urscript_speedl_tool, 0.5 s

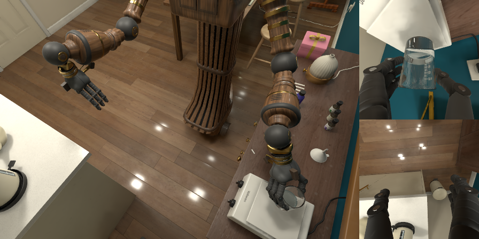R -450 636 528, 0 100 0, 86 0 -52, 126, tips 0 -75 145, 23 74 147, 0 74 147, -23 74 147. L 316 744 122, 25 71 -66, 94 0 35, 63, tips 0 39 146, 23 -40 147, 0 -41 147, -23 -37 147. Camera 1750, -8 85 52, 100 9 0

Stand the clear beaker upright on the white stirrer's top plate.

speedl(in_tool([0.000, 0.000, 0.000, 0.00, 0.00, 0.00]), a=5) # right
rq_move(0) # right
set_thumb([0.000, 0.000, 0.000]) # right
set_index([0.000, 0.000, 0.000]) # right
set_middle([0.000, 0.000, 0.000]) # right
set_ring([0.000, 0.000, 0.000]) # right
speedl(in_tool([-0.005, -0.051, 0.054, 0.04, 0.00, 0.04]), a=5) # left
rq_move(158) # left
set_thumb([0.000, 0.000, 0.000]) # left
set_index([0.000, 0.000, 0.000]) # left
set_middle([0.000, 0.000, 0.000]) # left
set_ring([0.000, 0.000, 0.000]) # left
